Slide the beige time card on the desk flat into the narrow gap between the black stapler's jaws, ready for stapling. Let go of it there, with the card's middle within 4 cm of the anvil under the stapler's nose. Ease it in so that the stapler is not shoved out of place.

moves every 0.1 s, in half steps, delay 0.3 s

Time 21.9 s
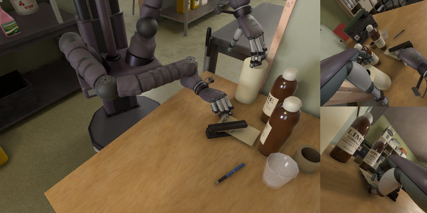C543 R562656394541569440535428440000t515525638i518545622m507535579r491533569l478532562e442624410 L576609433500600500458500591114t515524637i521391641m504391641r487390636l472389618e511529527

R468478562m500500496r500501497l500501497e500500500
R462460575m500500496r500501497l500501497
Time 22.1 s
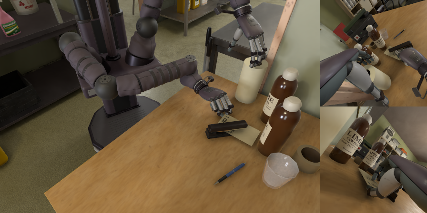C543 R562656395540570441536428440006t516522638i518550620m507535576r491533566l478532560e442623410 L576609433500600500458500591114t515524637i521391641m504391640r487390636l472389618e511529527

R459436580m500500496r500501497l500501497
R462420575m500500496r500501497l500501497
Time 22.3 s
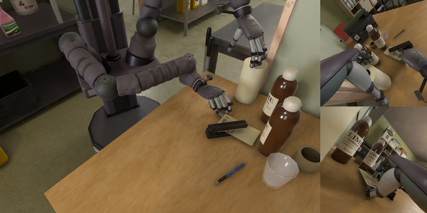C543 R560655398540570441536428440012t516519638i517557621m507535573r491533564l478533558e442623410 L576609433500600500458500591114t515524637i521391641m504391641r487390636l472389618e511529527

R469422560m500501497r500501497e510462503
R477434542t500494494i499506502m499500512r500497511l500498509e506470501
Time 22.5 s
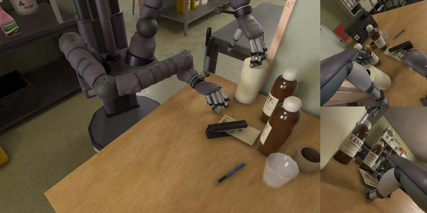C543 R558653404540570441536429440019t516512639i517557620m507535571r491534562l478533556e442623410 L576609433500600500458500591114t515524637i521391641m504391640r487390636l472389618e511529527

R485458526t500500484e505484503
Rt499502484i499505502
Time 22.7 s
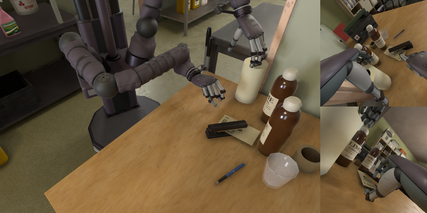C543 R554647410541570441536428440021t516511639i517557620m507535568r491535560l478534554e442620410 L576609433500600500458500591114t515524637i521391641m504391641r487390636l472389618e511529527

Rt499508490
Rt500508496
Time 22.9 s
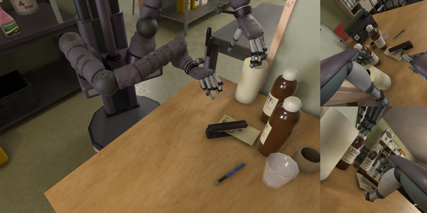C543 R552642414540570441536428440022t516510638i516558621m507535570r491534561l478533555e443617410 L576609433500600500458500591114t515524637i521391641m504391641r487390636l472389618e511529527

Rt500501499i500498499r500501499
Rt500501499i501496498m500500497r500501497l500500498
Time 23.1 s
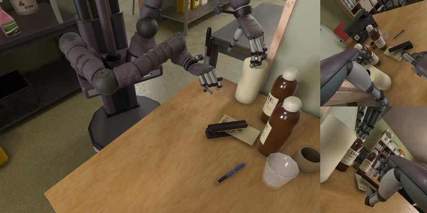C543 R552639415540570441536429440023t516511625i516563622m506535579r491532570l478532562e443616410 L576609433500600500458500591114t515524637i521391641m504391641r487390636l472389618e511529527

Rt500503500i500501500m500499500r501500500l500499500
Rt500504500i500502501m500500501r500500501
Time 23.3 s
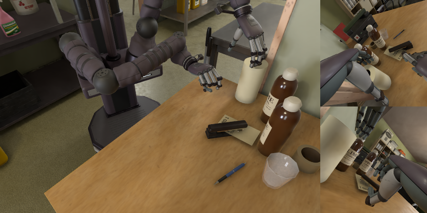C543 R552639415540570441536429440019t515516622i516563623m506535580r491532570l478532563e443616410 L576609433500600500458500591114t515524637i521391641m504391641r487390636l472389618e511529527

Rt500501500i499502501l500500501
Rt500500499i500497499m500500499r500500499l500501499
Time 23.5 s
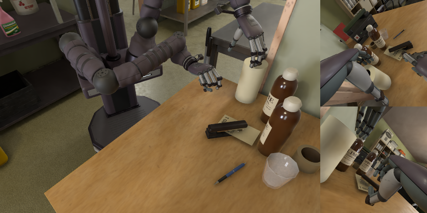C543 R552639415540570441536429440018t515515622i516562622m506535579r491533569l478532562e443616410 L576609433500600500458500591114t515524637i521391641m504391640r487390636l472389618e511529527

Rt500503499i501495498m500500496r500500496l500501497
Rt500505499i501494497
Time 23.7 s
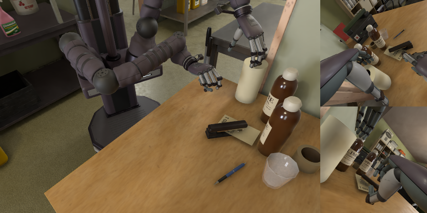C543 R552639415540570441536429440015t515519622i516563622m506535579r491532570l478531562e443616410 L576609433500600500458500591114t515524637i521391641m504391641r487390636l472389618e511529527

Ri500496499m500500496r500500496l500501497
Rt500503500i500498500m500500496r500501496l500501497
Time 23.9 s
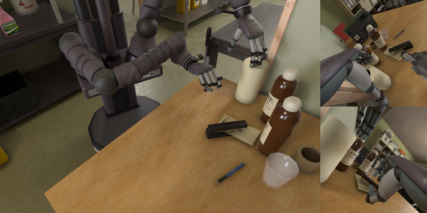C543 R552639415540570441536429440014t515519621i516562622m506535579r491532569l478532562e443616410 L576609433500600500458500591114t515524637i521391641m504391641r487390636l472389618e511529527

Rt500502500m500500496l500501497
Rt501503500m500500496r500501497l500501497
